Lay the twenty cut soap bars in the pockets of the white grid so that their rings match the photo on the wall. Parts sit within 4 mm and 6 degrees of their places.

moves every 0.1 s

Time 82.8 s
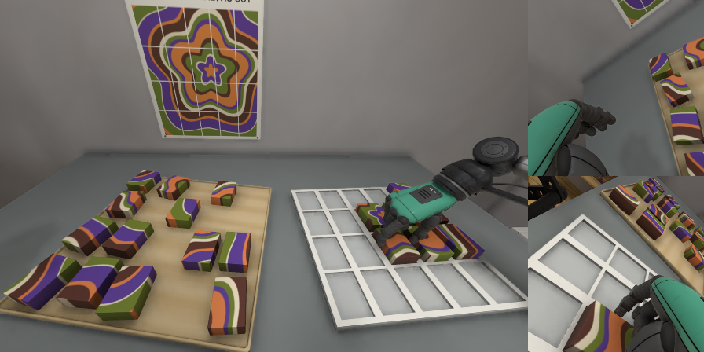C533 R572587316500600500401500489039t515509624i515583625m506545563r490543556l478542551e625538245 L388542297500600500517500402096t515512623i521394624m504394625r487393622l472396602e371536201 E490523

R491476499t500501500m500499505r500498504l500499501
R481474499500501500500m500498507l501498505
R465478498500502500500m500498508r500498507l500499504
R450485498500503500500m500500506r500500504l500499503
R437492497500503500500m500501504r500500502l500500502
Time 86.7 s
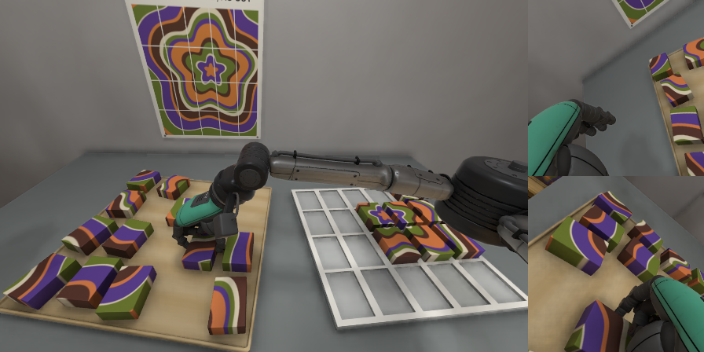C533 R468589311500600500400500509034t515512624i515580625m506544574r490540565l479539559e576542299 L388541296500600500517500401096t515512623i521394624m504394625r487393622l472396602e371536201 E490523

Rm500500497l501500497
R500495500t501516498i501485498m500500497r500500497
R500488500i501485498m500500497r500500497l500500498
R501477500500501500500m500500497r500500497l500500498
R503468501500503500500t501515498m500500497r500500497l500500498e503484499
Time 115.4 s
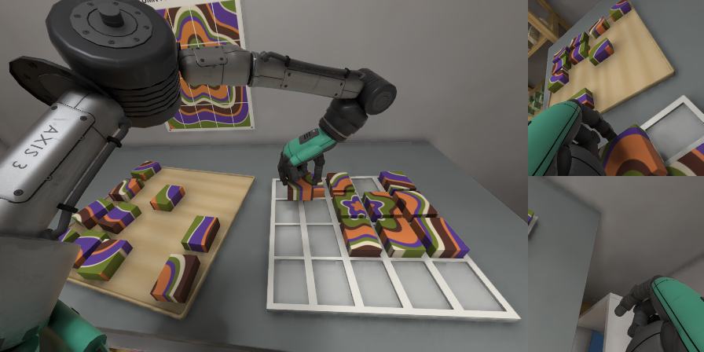C536 R620541270500600500539500592040t515509624i515584625m506544574r491540566l479539560e615535174 L515573337500600500600500491034t515487624i515422625m506455563r490457555l478458551e464507306 E524526

L526512485500498499500
L515510491500498500500
L506505496
hold
hold
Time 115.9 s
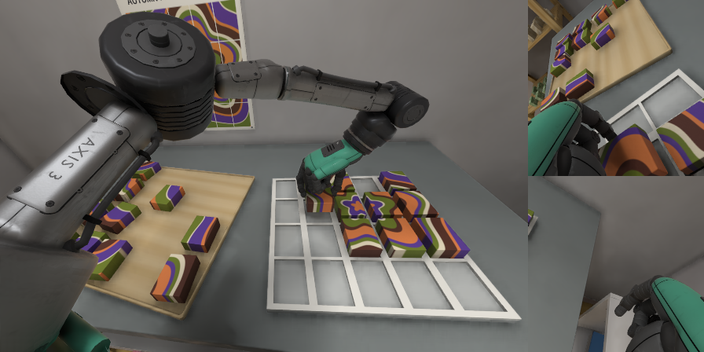C536 R620541270500600500539500592040t515509624i515584625m506544574r491540566l479539560e615535174 L523577332500600500600500493034t515487624i515422625m506455563r490457555l478458551e471510305 E524526

hold
hold
L501505500500501499500
L502512501
L502517501500501500500
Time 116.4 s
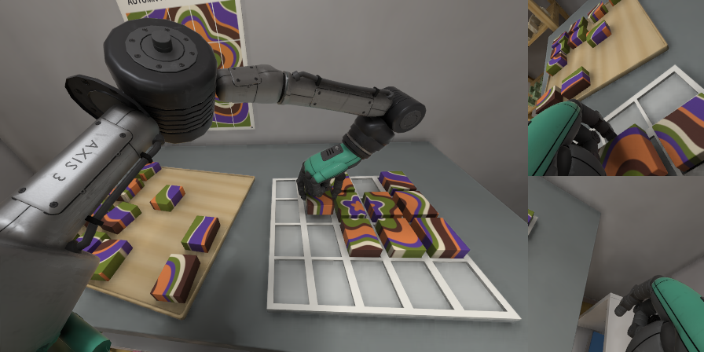C536 R620541270500600500539500592040t515509624i515584625m506544574r491540566l479539560e616535174 L524580333501600500600499492034t515487624i515422625m506455563r490457555l478458551e471511305 E524526

L501517501e505507501
L500514500e503504500
L499511500
L499509499
L500506500
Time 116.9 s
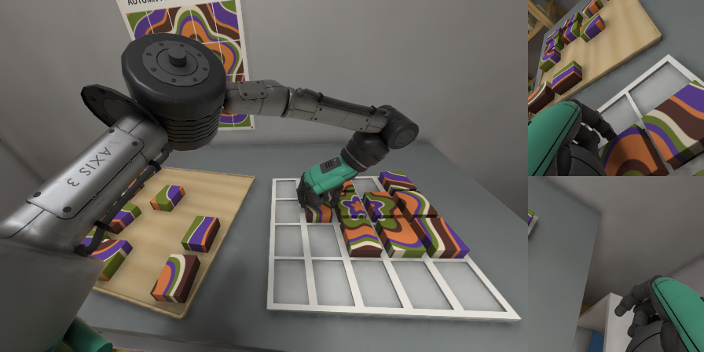C536 R620541270500600500539500592040t515509624i515584625m506544574r491540566l479539560e615535174 L524587333500600500600500492034t515487624i515422625m506455563r490457555l478458551e473514306 E524526

L500503500
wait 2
Lt500487499i502513499
Lt500490499i502510499
Lt500497500i500503500
Lt500501500i499500500
Lt500501500i499499500
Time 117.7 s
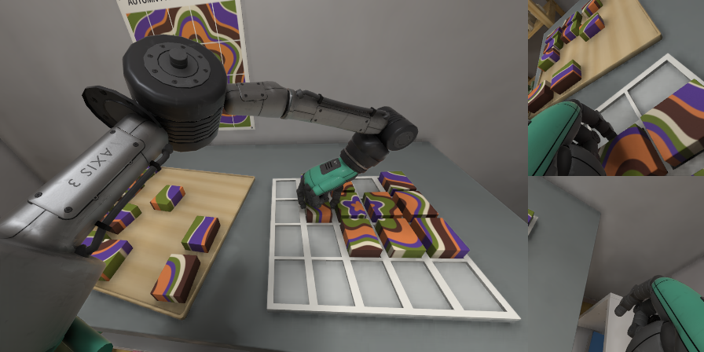C536 R620541270500600500539500592040t515509624i515584625m506544574r491540566l479539560e615535174 L524587333500600500600500492035t515488624i515420626m506455563r490457555l478458551e473515306 E524526

Lt500502500i500498500
Lt500502500i500498500
Lt500503500i500498500
hold
L500499500
L500492500t500503500
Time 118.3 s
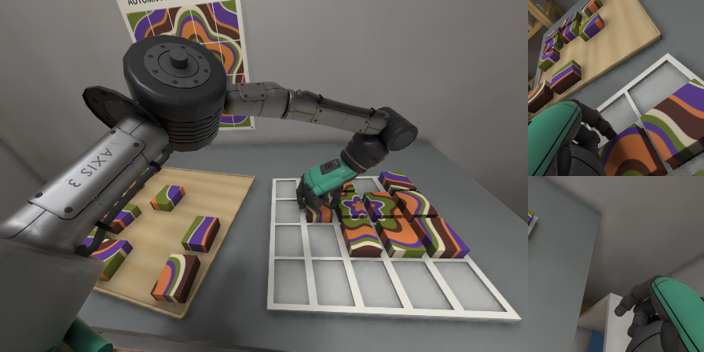C536 R620541270500600500539500592040t515509624i515584625m506544574r491540566l479539560e616535174 L524587333500600500600500492039t515490624i514418626m506455563r490457555l478458551e473515306 E524526

L500484501
L496476505
L489473512t500499500i500499500m500501503r500501502l500501502
L478477524t500498500m500501507r500501504l500501503
L468484536500501500500m500502507r500502507l501502506e477490503
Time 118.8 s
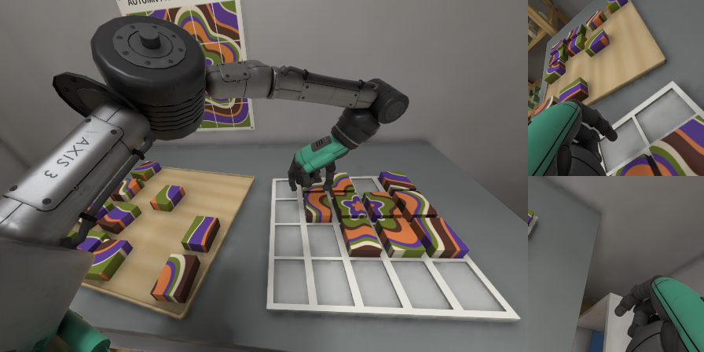C536 R620541270500600500539500592040t515509624i515584625m506544574r491540566l479539560e615535174 L518576340500600500600500492040t515491624i514417626m506457567r490459558l478459553e468511306 E524526

L459492544t500498500m500500506r500500505l500500504
L453496548500501500500m500500505r500500503l500500502
L449499547500501500500m500499504r500500502l500500502
L447500545500502500500r500500502e470502506
L444500541r500500502e469501504
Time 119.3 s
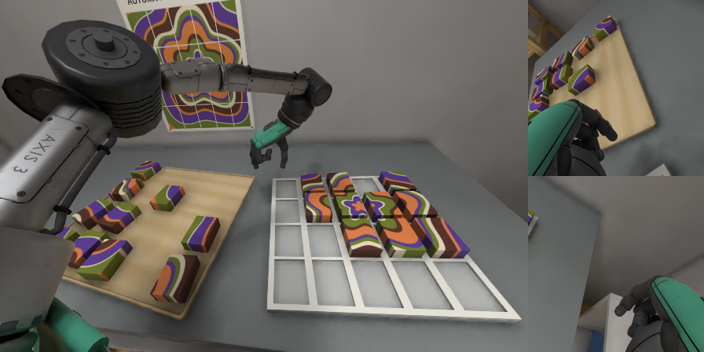C536 R620541270500600500539500592040t515509624i515584625m506544574r491540566l479539560e616535174 L493575363501600499599499489038t515490624i514417626m506456574r490459564l478460558e454510309 E524526

L441500537r500500502l501500501e467502503
L438500532501501500500l501500501e463501501
L435500526501502500500
L433500519i501500500r500501501l500501501e452505496
L431500512500501501500e450507493
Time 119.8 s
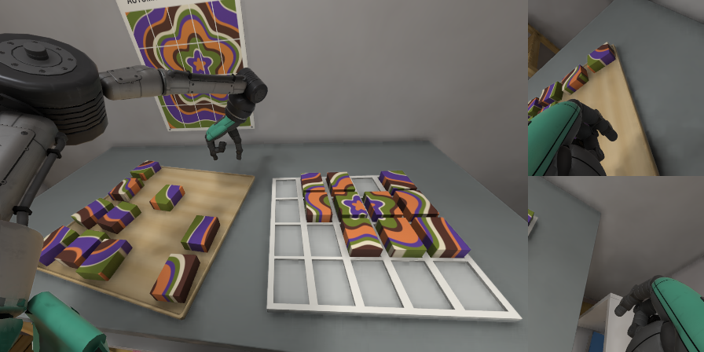C536 R620540270500600500539500592040t515509624i515584625m506544574r491540566l479539560e615535174 L460574377501600500599499487038t515490624i515417626m506456574r490460566l479461559e434511310 E524526

L431500506500501501500e447510489
L430499501
L431500495500501500500e445516481
L431500491
L431500487500501500500e449521473
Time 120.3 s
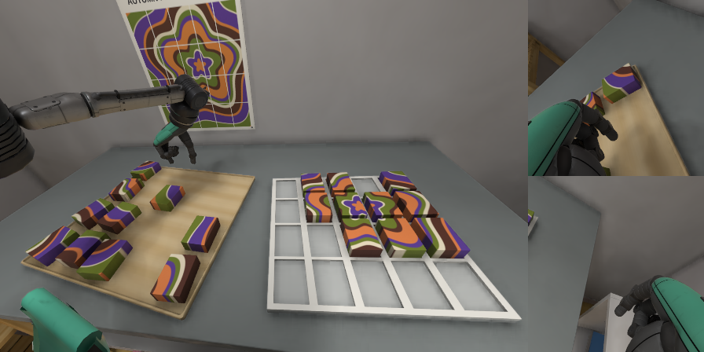C536 R620541270500600500539500592040t515509624i515584625m506544574r491540566l479539560e616535174 L425575376501600500599499485038t515490624i515417626m506456574r490460566l478461559e407518301 E524526

L431500485e452522468
L433502483500501501500e456529467
L435503483500501501500
L441506483500501501500
L450508485
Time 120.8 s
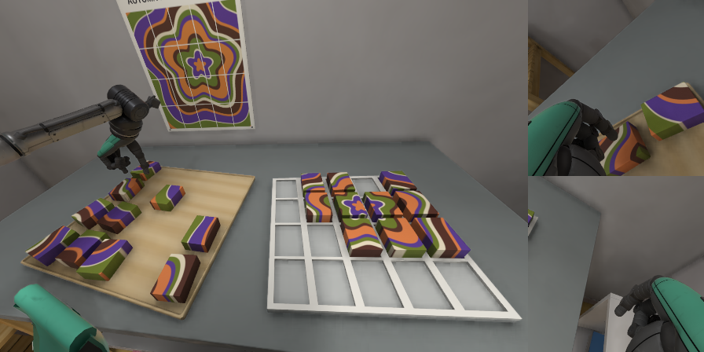C536 R620540270500600500539500592040t515509624i515584625m506544574r491540566l479539560e616535174 L392576368500600500599500483038t515490624i515417626m506456574r490460566l478461559e386531285 E524526

L464511489
L475512492
L487508496
hold
hold
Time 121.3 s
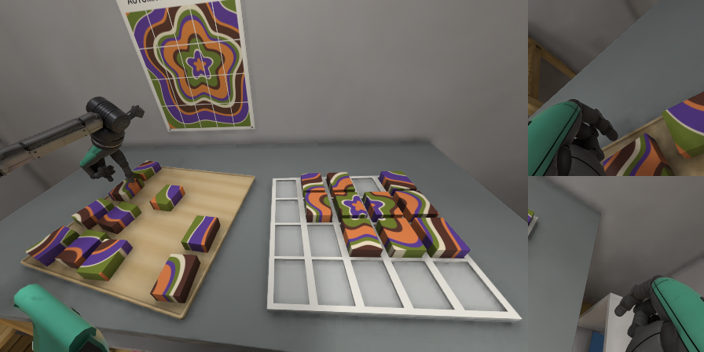C536 R620540270500600500539500592040t515509624i515584625m506544574r491540566l479539560e616535174 L383580365500600500599500483038t515490624i515417626m506456574r490460566l478461559e381537279 E524526

L501499500500500500500
hold
hold
L501506499t501504500i500496500
L502512498
L501515498t500503500
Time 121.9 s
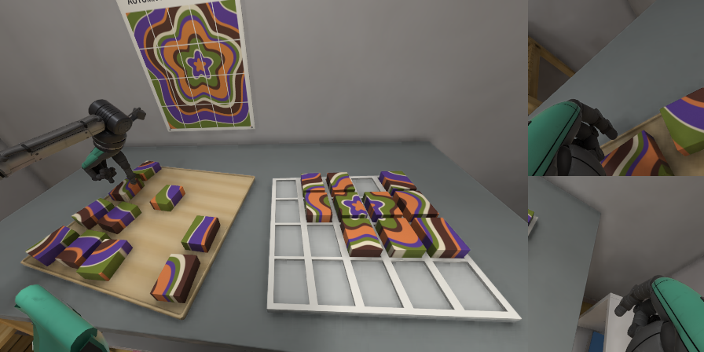C536 R620540270500600500539500592040t515509624i515584625m506544574r491540566l479539560e616535174 L384582365500600500599500483042t515492624i515414626m506456574r490460566l478461559e381537279 E524526

L500513499
L500511500
L500508500
hold
hold
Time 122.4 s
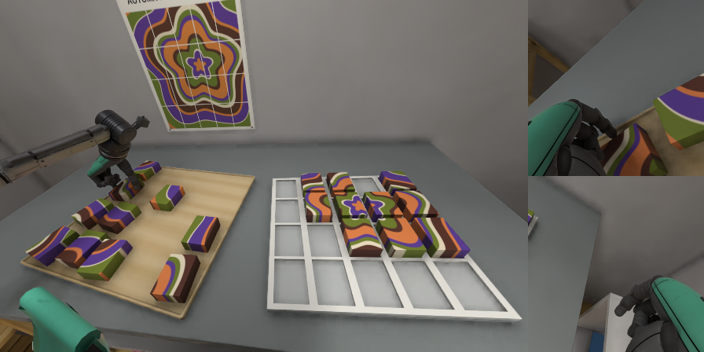C536 R620540270500600500539500592040t515509624i515584625m506544574r491540566l479539560e616535174 L384587365500600500599500483044t515493624i515413626m506456574r490460566l478461559e381538279 E524526

hold
Lt500495500i500505500
Li500510500
Li500504500
Lt500496500i500505500
Lt500501500i500501500
Lt500495500i500507500m500500499r500500499
Lt501490499i501511498m500500497r500500497l501499498
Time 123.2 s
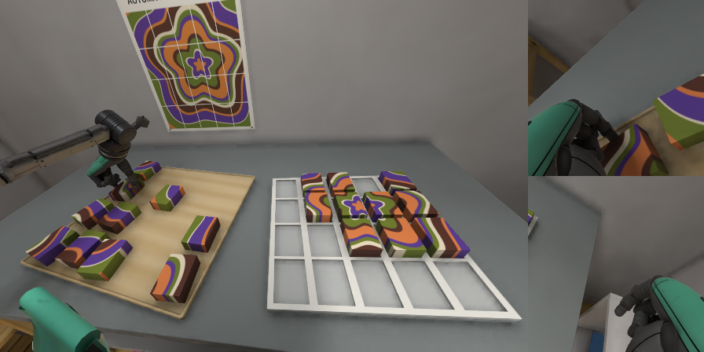C536 R620540270500600500539500592040t515509624i515584625m506544574r491540566l479539560e616535174 L384587365500600500599500483036t515489625i515420626m506456574r490460566l478461559e381538279 E524526

Lt501485499i501514498
L500496500m500500497r500500497l501499497
L500489500t501484498i501515498m500500497r500500497
L502478500500501500500m500500497r500500497l500500498
L505469500500502500500m500500497r500500497l500500498
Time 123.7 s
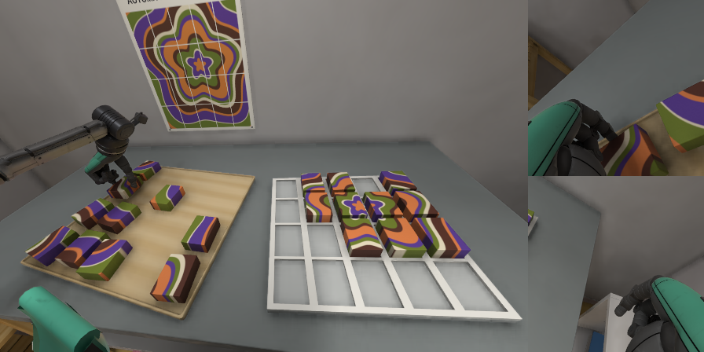C536 R620540270500600500539500592040t515509624i515584625m506544574r491540566l479539560e616535174 L384583365500600500599500483033t515487625i515422625m506456569r490460561l479460556e381537278 E524526

L517467499500508500500t501486498m500500497r500500497l500500498
L534473497500517500500
L550481496500525500500t500487498i501514498m500500497r500499497l500499498
L561489496500530500500t500487499m500500497l500499498
L566495495500532500500i501513498l500499498
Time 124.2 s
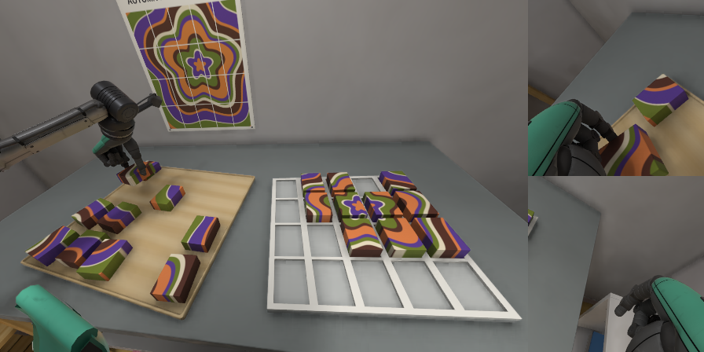C536 R620540270500600500539500592040t515509624i515584625m506544574r491540566l479539560e616535174 L402572364500600500588500453034t515488624i514422625m506456564r490459557l478459552e381537278 E524526

L568498495500533499500m500499498r500499499
L568499495500534499500
L569500495500534499500
L569500495500534499500t500488499i502512499r499498499l500499499
L569500495500534499500e513487515
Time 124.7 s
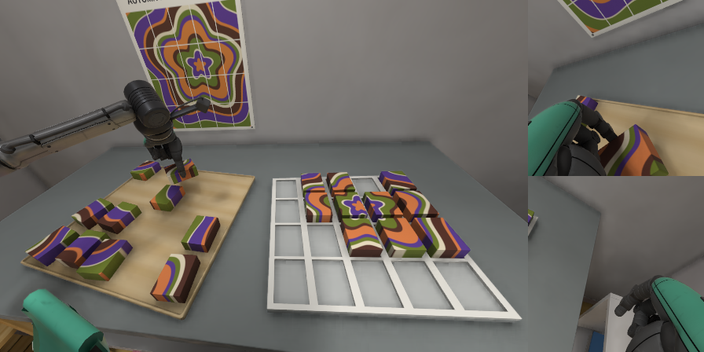C536 R620540270500600500539500592040t515509624i515584625m506544574r491540566l479539560e616535174 L437571361499600500547500412034t515488624i515422625m506455562r490458556l478459551e384533283 E524526

L568499495500534499500t501487499e515483516
L568499495500534499500
L568500495500533499500
L569500496500533499500
L569499496500534499500t500488499e527483522
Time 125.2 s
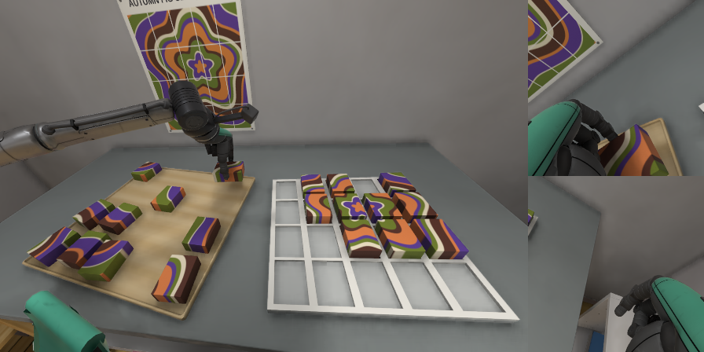C536 R620541271500600500539500592040t515509624i515584625m506544574r491540566l479539560e616535174 L472572359499600500491500400034t515488625i515422626m506455562r490457556l478458551e393526293 E524526

L568500496499534499500e530482522
L568499496500534499500
L569498496500534499500t501488499
L568499496500534499500
L568499496500533498500e546495522
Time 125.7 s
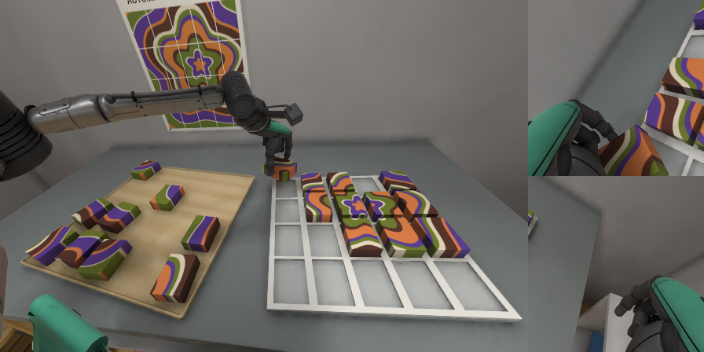C536 R620540270500600500539500592040t515509624i515584625m506544574r491540566l479539560e616535174 L506571356498600500436499423034t514488624i515422626m506455562r490457556l478458551e411519305 E524526

L569499496500533498500
L569499497500534499500
L568500497500534499500
L568501497500533499500
L564503497500531498500e567519507
